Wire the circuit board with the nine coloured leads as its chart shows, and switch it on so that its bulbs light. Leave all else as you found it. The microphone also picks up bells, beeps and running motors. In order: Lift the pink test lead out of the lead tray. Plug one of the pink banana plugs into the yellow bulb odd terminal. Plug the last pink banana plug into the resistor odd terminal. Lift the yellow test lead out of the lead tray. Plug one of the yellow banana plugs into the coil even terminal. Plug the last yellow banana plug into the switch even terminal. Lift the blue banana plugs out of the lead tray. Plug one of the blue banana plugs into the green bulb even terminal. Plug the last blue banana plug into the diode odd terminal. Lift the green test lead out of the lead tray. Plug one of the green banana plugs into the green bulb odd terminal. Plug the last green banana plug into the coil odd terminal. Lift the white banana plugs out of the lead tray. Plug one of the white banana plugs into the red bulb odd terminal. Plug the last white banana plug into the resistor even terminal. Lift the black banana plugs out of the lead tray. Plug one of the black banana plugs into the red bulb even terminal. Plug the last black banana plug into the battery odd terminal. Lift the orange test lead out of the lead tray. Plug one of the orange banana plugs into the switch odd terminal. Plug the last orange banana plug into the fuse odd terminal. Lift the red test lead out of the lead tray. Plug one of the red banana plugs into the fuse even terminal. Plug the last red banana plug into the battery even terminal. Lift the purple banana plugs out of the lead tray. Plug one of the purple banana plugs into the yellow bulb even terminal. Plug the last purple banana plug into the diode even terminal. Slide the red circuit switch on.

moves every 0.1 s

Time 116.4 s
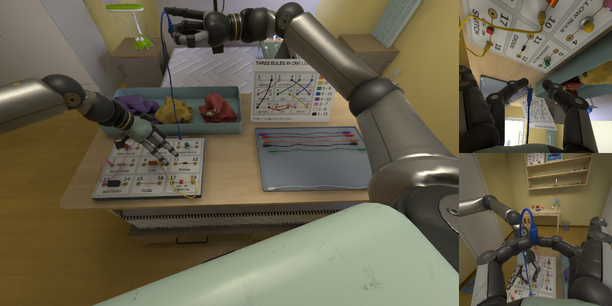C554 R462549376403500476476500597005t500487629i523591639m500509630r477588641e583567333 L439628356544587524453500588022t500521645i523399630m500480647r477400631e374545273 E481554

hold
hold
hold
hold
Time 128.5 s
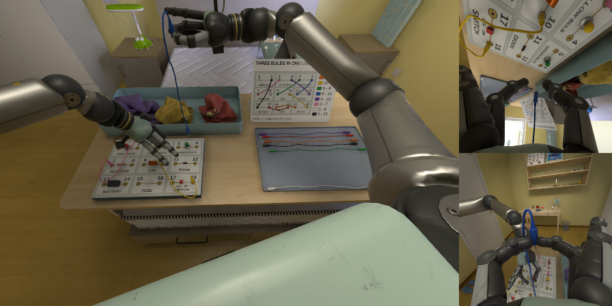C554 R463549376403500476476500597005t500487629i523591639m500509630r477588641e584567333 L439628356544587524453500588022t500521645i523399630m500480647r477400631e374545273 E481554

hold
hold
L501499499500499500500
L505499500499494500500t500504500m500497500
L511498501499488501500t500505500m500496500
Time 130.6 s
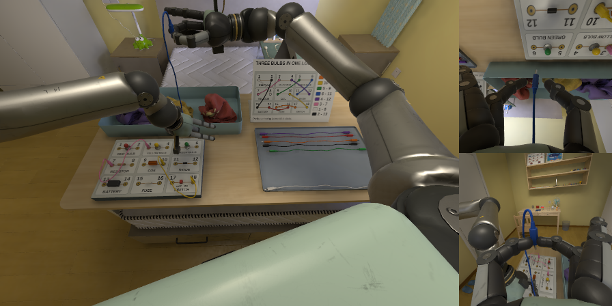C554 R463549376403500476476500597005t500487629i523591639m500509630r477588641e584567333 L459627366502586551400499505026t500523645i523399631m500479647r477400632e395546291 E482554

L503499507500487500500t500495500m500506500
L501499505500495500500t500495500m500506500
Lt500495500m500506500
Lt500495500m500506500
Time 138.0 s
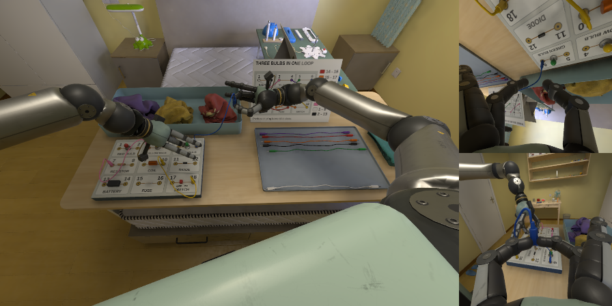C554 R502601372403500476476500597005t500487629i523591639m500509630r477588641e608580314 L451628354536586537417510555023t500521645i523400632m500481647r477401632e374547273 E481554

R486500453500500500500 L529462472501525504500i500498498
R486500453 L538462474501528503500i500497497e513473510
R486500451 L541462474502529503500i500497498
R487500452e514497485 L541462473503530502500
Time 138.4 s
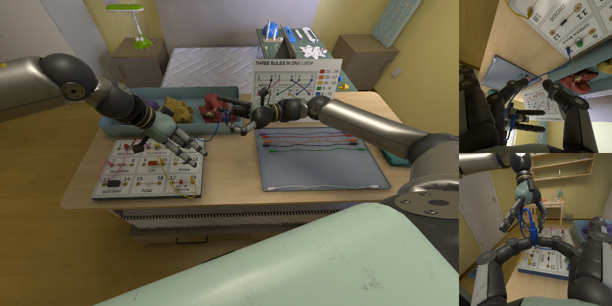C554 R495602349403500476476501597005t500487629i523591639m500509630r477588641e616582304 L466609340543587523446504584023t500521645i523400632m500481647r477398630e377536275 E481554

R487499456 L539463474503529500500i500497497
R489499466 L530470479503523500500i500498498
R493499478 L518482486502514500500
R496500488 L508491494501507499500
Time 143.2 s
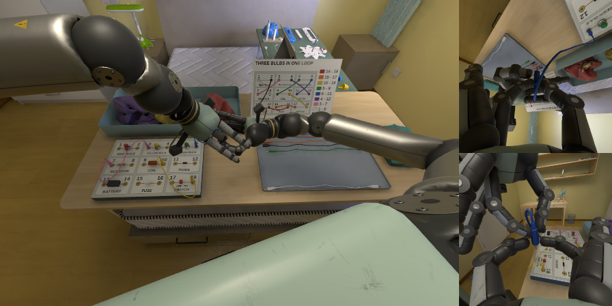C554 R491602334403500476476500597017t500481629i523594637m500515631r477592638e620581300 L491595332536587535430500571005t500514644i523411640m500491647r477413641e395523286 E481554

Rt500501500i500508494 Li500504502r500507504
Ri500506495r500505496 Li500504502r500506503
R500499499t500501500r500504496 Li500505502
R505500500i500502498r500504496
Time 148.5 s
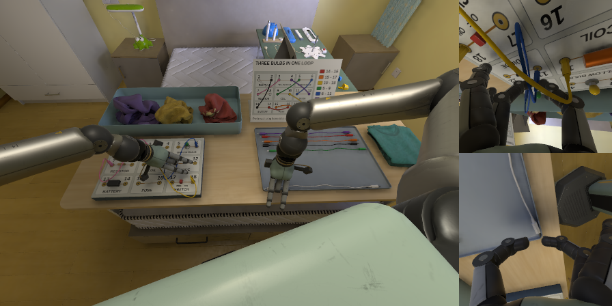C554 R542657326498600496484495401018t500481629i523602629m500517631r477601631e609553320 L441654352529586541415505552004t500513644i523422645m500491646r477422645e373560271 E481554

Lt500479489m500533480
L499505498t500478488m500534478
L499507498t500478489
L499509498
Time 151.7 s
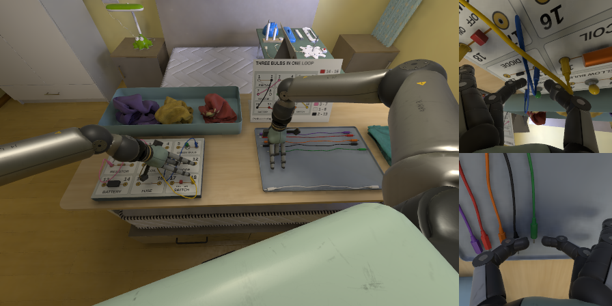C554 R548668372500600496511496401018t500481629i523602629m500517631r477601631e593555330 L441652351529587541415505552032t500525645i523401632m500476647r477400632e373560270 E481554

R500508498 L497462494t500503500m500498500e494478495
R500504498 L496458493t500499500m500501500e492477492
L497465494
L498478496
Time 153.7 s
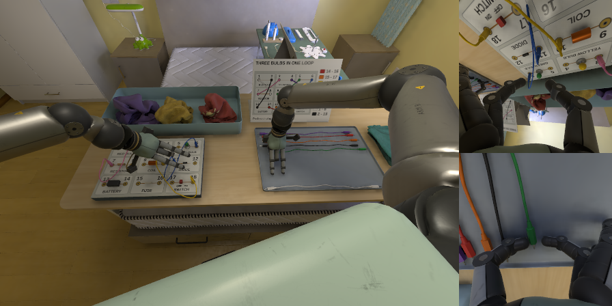C554 R548671368500600496511496401018t500481629i523602629m500517631r477601631e594558330 L439635349529587540415505552032t500526645i523398629m500476647r477398630e369549267 E481554

hold
hold
R501499501500498500500t500504500m500496500r500502498 L497491495t500496500m500504500
R501499502500496500500t500505500m500495500 L491482492500503500500t500496499m500505499
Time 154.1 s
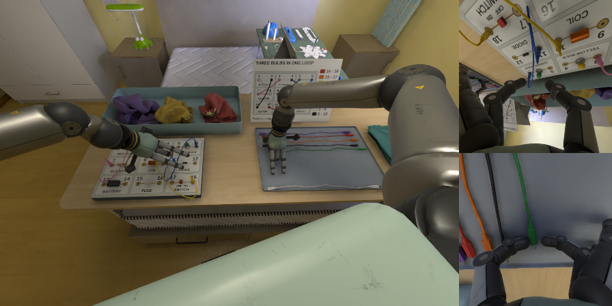C554 R548671368500600496512496401017t500482629i523602629m500516631r477600631e594558329 L439634348529587540415505552031t500525645i523398629m500477647r477398630e369549266 E481554

Rt500505500m500495500 L477475497501511501500t500489497i500502502m500516495r500502502
Rt500504500m500495500 L464476504501519502500t500498500i500499500m500502500r500500499
Rt500503500m500495500 L455486513501526502500t500495499i500501501m500507498r500501500
R500499500t500504500m500495500 L454500519501529501500t500502501i500499499m500494502r500498498e508492511
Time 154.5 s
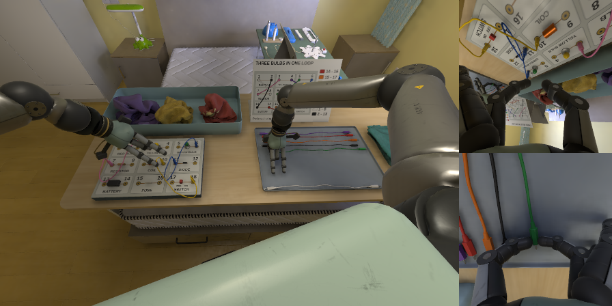C554 R549671369501600496514496401007t500486630i523602629m500511631r477600632e594558330 L423625351539587531435502576016t500519644i523398630m500486645r477401633e366544261 E481554

Rt500500499i500499501m500498498r500502498e495497503 L463507518502525501500r500498498
R500500500500499500500t500502497i500496504m500495496r500499501 L474507513502518501500i500499499m500495502r500498498
Ri500494505r500496503 L487505505501509500500r500497498
Rt500503498i500494505m500494498r500495504 Lr500497498
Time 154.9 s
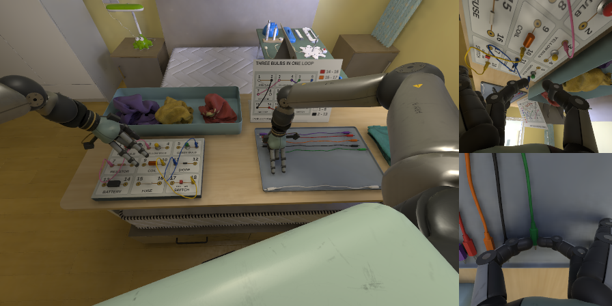C554 R549672369501600496515495401005t500487628i523598633m500510630r477597634e593557330 L414629356545586523453501588022t500521644i523398629m500481647r477401632e369543266 E481554

Ri500494505r500495504 Lr500496496
Ri500494505m500495498r500494504
R500499499i500493505r500496503 Lr500497497
R500497499i500497502
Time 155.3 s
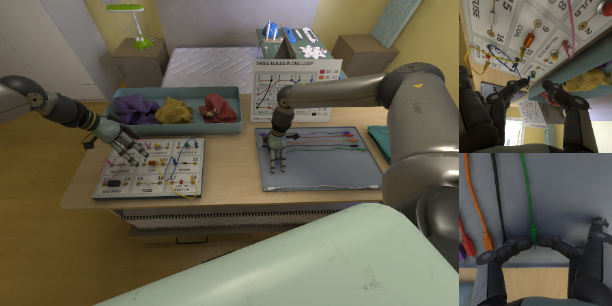C554 R549671369501600495515495401005t500487628i523592638m500509630r477592638e593557330 L414629356545586523453500588022t500521645i523398629m500480647r477401632e369543266 E481554

R500493499500501500500r500497502 Lr500496496
R499486499500504501500i500498501r500499501 Lr500496496
R498478499499508503500i500497502
R496468499497516507500i500496502r500499500 Lr500496496
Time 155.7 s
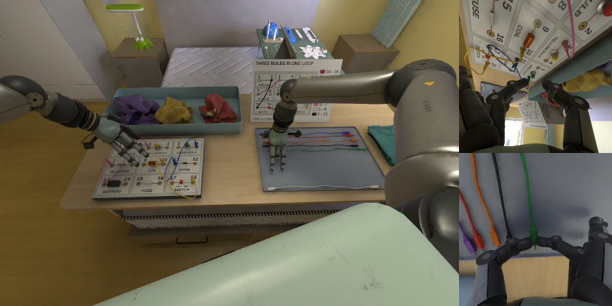C554 R548664369497600494506495400005t500487628i523589640m500509630r477591639e596555329 L414629356545586523453500588022t500521645i523398629m500480647r477401632e369543266 E481554

R494460499495525511500i500496502r500500499
R493456499492530513500r500499500
R492454500490532513500i500496502r500496502
R492455499488531512500i500496502r500493504
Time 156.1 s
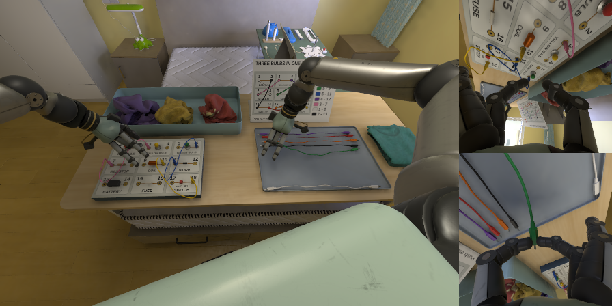C554 R544648369478597490469483406005t500487628i523585641m500509630r477589639e605551323 L414629356544586523453500588022t500521645i523398629m500480647r477401632e369543266 E481554

R491456499486529512500
R491456499484529512500
R491455499482530512500
R491454499480529511500e506494494
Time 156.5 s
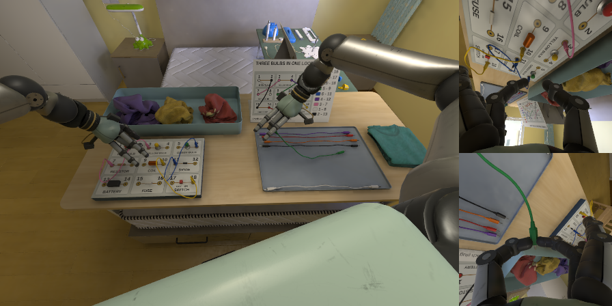C554 R539626369452586483435453440005t500487628i523582643m500509630r477583643e611550318 L414629356544586523453500588022t500521645i523398629m500480647r477401632e369543266 E482554

R490454499479528511500e504495494
R488454499477527511500e504499496
R486455499475526511500e503500498
R483457500473524510500e498501501
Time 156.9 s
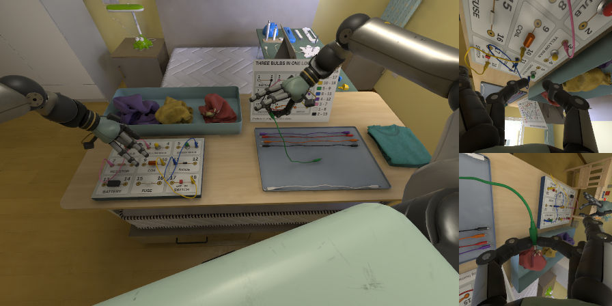C554 R534609369434573480429431482005t500487628i523582643m500509630r477583643e614548315 L414628356544586523453500588022t500521645i523398629m500480647r477401632e369543266 E481554

R479456500472522510500
R477456500470521509500
R476456501469520509500
R475457501468518509500
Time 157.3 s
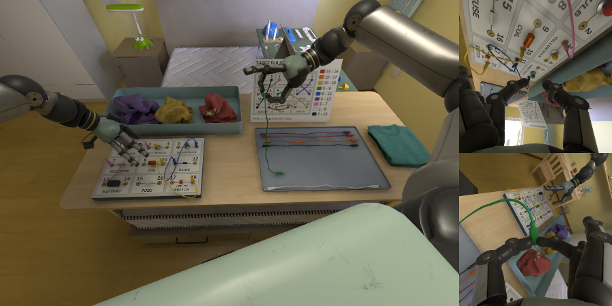C554 R523587370417550476445428542005t500487628i523582643m500509630r477583643e614550315 L414628356544586523453500588022t500521645i523398629m500480647r477401632e369543266 E481554

R476457500467516509500
R476457500466514509500
R476457500466512509500
R475456501464510509500
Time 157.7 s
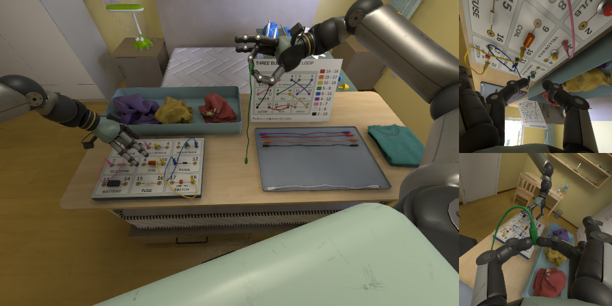C554 R512568371407526474465455582005t500487628i523582643m500509630r477583643e613556316 L414628356544586523453500588022t500521645i523398629m500480647r477401632e369543266 E481554

R475457501465508509500
R475461500467506508500e489524507
R472466500471504507500e485522510
R463473501479502505500
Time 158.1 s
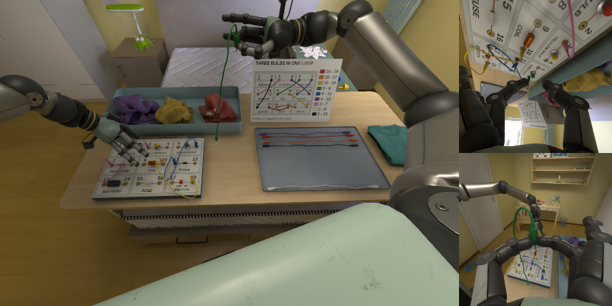C554 R502553372403506475474489596005t500487628i523582643m500509630r477583643e608565319 L414628356544586523453500588022t500521645i523398629m500480647r477401632e369543266 E481554

R453481501488501503500
R446488501494501502500
R442491501
R441493500
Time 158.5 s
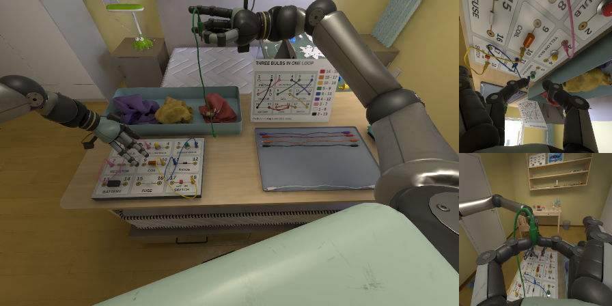C554 R480547374403500475475500597005t500487628i523582643m500509630r477583643e594570328 L414629356544586523453500588022t500521645i523398629m500480647r477401632e369543266 E481554

R441492500
R441493500e456493519
R442493500e456490516
R444494501
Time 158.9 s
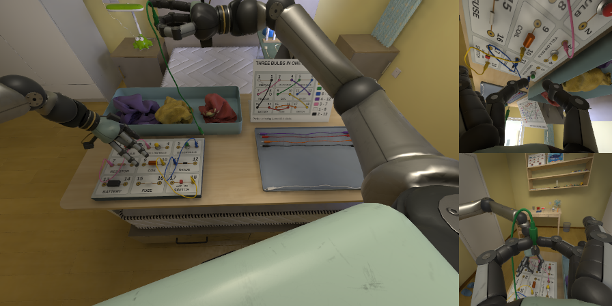C554 R452544375403499475475500597005t500487628i523582643m500509630r477583643e575568335 L414628356544586523453500588022t500521645i523398629m500480647r477401632e369543266 E481554

R449494501
R463497500
R478500499
R491502499
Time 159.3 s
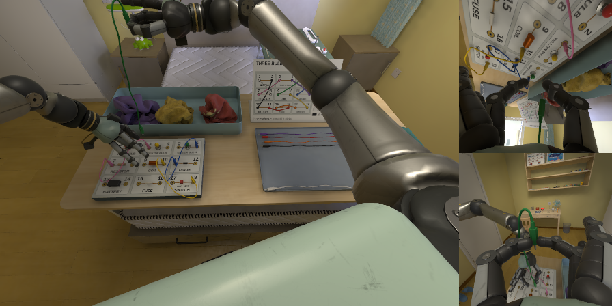C554 R438544375403500475475500597005t500487628i523582643m500509630r477583643e562565339 L414629356545586523453501588022t500521645i523398629m500480647r477401632e370543265 E482554

R499503499
R502504499
R502504499
R501503499
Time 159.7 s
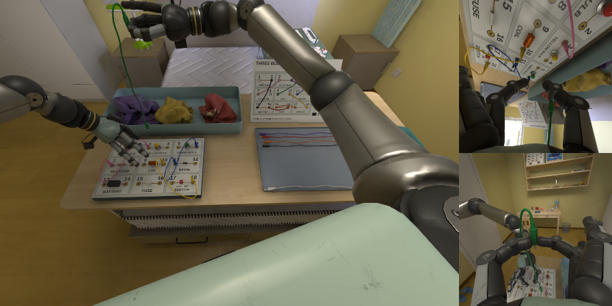C554 R437546375403500476476500597005t500487628i523582643m500509630r477583643e561566338 L414629356545586523453500588022t500521645i523398629m500480647r477401632e369543265 E481554

R501503499
R501504499
R501504499
R501503498
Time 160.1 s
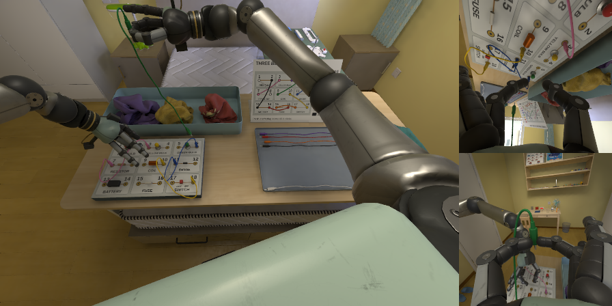C554 R437548375403500476476500597005t500487628i523582643m500509630r477583643e561567338 L414629356545586523453500588022t500521645i523398629m500480647r477401632e369543266 E481554

R501503498
R501503499
R501503499
R501503498
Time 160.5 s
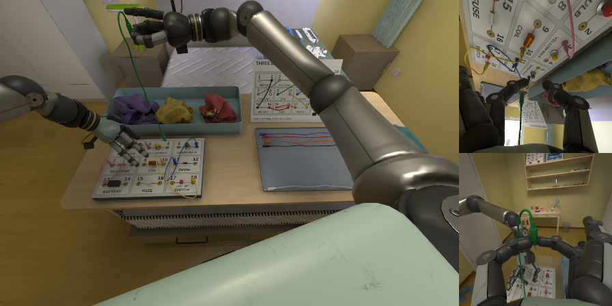C554 R437549375403500476476500597005t500487628i523582643m500509630r477583643e561568338 L414629356545586523453500588022t500521645i523398629m500480647r477401632e369543265 E481554

R501502498
hold
hold
hold
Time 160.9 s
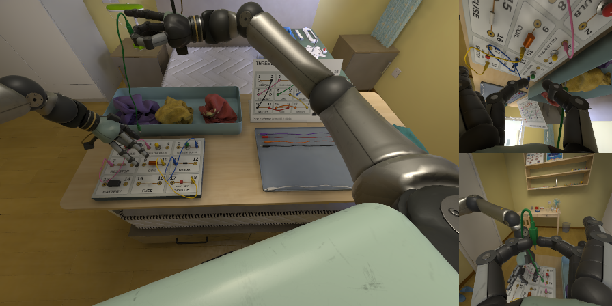C554 R437550375403500476476500597005t500487628i523582643m500509630r477583643e561568338 L414629356545586523453500588022t500521645i523398629m500480647r477401632e369543265 E481554

hold
R502499499
hold
hold
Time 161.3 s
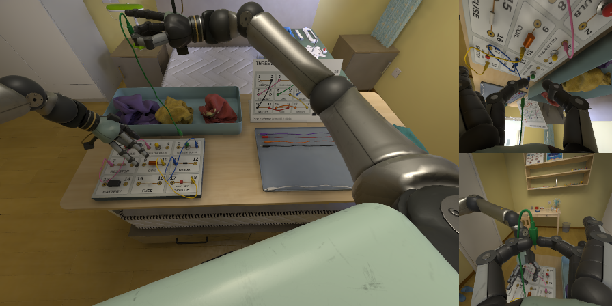C554 R438550375403500476476500597005t500487628i523582643m500509630r477583643e562568338 L414629356545586523453500588022t500521645i523398629m500480647r477401632e369543265 E481554

hold
hold
hold
hold
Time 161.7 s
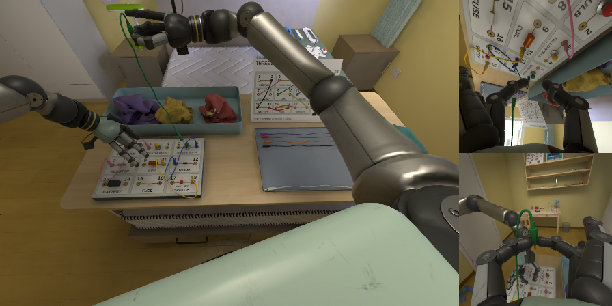C554 R438550375403500476476500597005t500487628i523582643m500509630r477583643e562568338 L414629356545586523453500588022t500521645i523398629m500480647r477401632e369543265 E481554

hold
hold
hold
hold
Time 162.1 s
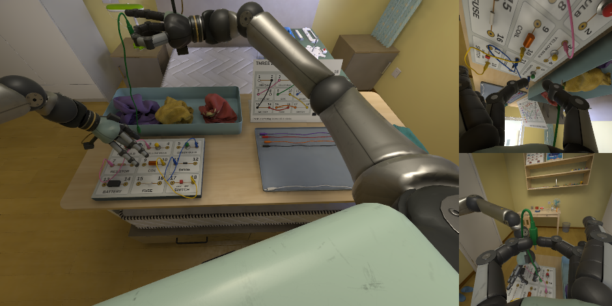C554 R438550375403500476476500597005t500487628i523582643m500509630r477583643e562568338 L414629356545586523453500588022t500521645i523398629m500480647r477401632e369543265 E481554

hold
hold
hold
hold
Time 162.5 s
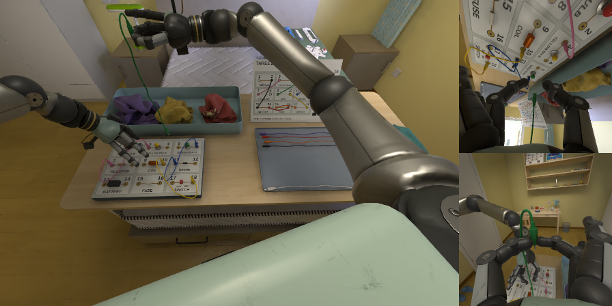C554 R438550375403500476476500597005t500487628i523582643m500509630r477583643e562568338 L414629356545586523453500588022t500521645i523398629m500480647r477401632e369543265 E481554

hold
hold
hold
hold
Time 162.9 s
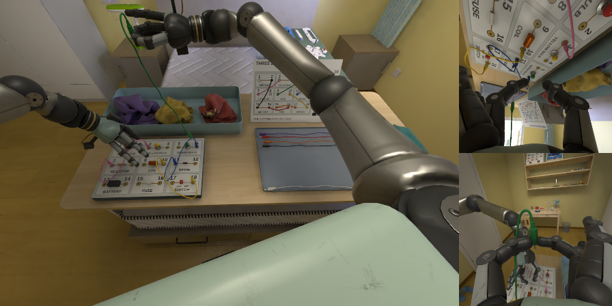C554 R438550375403500476476500597005t500487628i523582643m500509630r477583643e562568338 L414629356545586523453500588022t500521645i523398629m500480647r477401632e369543265 E481554

hold
hold
hold
hold
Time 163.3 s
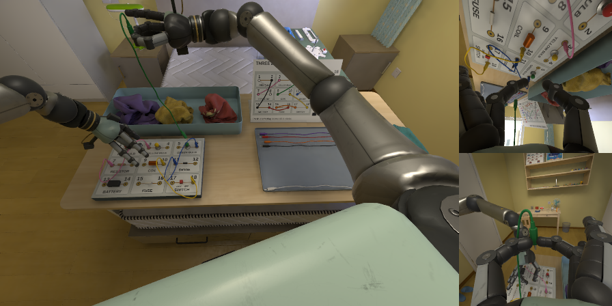C554 R438550375403500476476500597005t500487628i523582643m500509630r477583643e562568338 L414629356545586523453500588022t500521645i523398629m500480647r477401632e369543265 E481554

Rt500503499m500494496
hold
hold
hold
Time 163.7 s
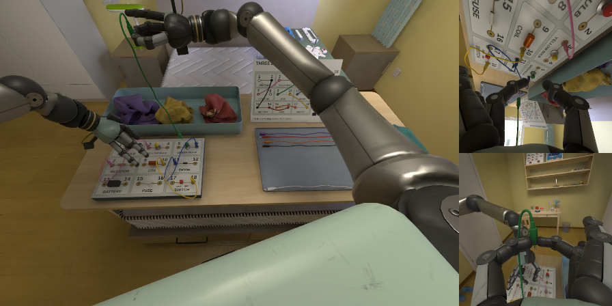C554 R438550375403500476476500597005t500487629i523582643m500509630r477583643e562568338 L414629356545586523453500588022t500521645i523398629m500480647r477401632e369543265 E481554

hold
hold
hold
hold
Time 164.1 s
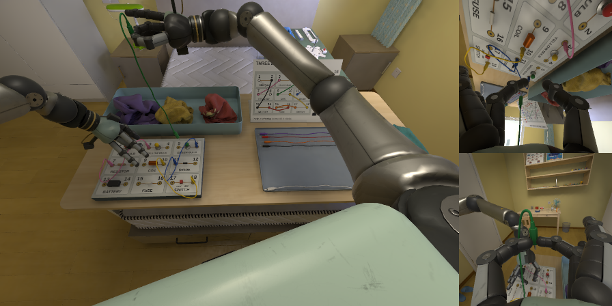C554 R438550375403500476476500597005t500487629i523582643m500509630r477583643e562568338 L414629356545586523453500588022t500521645i523398629m500480647r477401632e369543265 E481554

hold
hold
hold
hold
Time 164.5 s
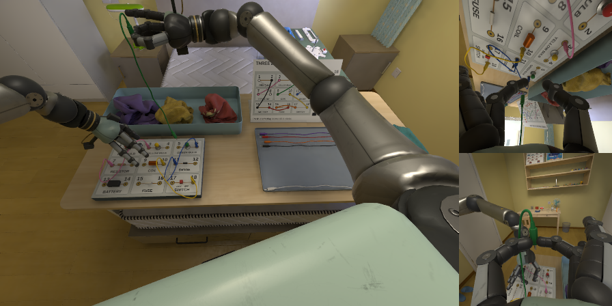C554 R438550375403500476476500597005t500487629i523582643m500509630r477583643e562568338 L414629356545586523453500588022t500521645i523398629m500480647r477401632e369543265 E481554

hold
hold
hold
hold
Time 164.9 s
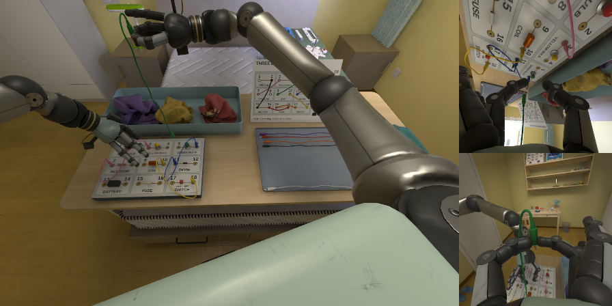C554 R438550375403500476476500597005t500487629i523582643m500509630r477583643e562568338 L414629356545586523453500588022t500521645i523398629m500480647r477401632e369543265 E481554

hold
hold
hold
hold
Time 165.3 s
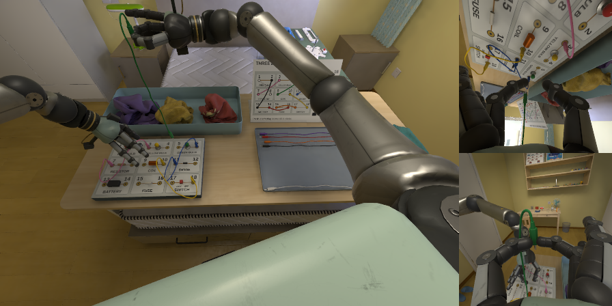C554 R438550375403500476476500597005t500487629i523582643m500509630r477583643e562568338 L414629356545586523453500588022t500521645i523398629m500480647r477401632e369543265 E481554

hold
hold
hold
hold
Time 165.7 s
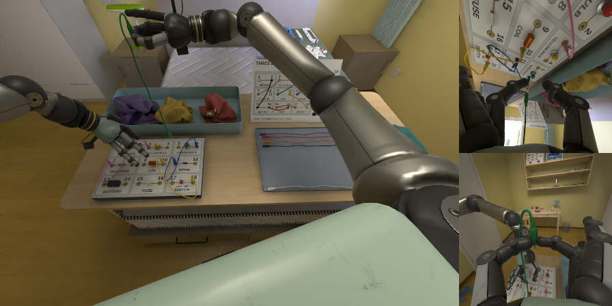C554 R438550375403500476476500597005t500487629i523582643m500509630r477583643e562568338 L414629356545586523453500588022t500521645i523398629m500480647r477401632e369543265 E481554

hold
hold
hold
hold
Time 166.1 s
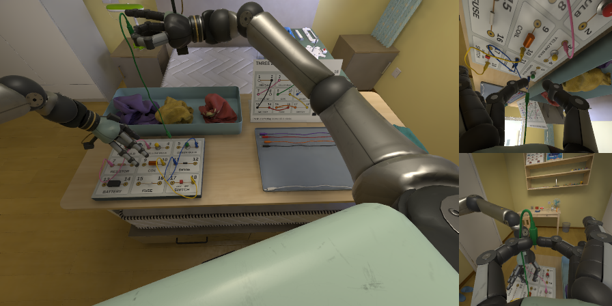C554 R438550375403500476476500597005t500487629i523582643m500509630r477583643e562568338 L414629356545586523453500588022t500521645i523398629m500480647r477401632e369543265 E481554

hold
hold
hold
hold
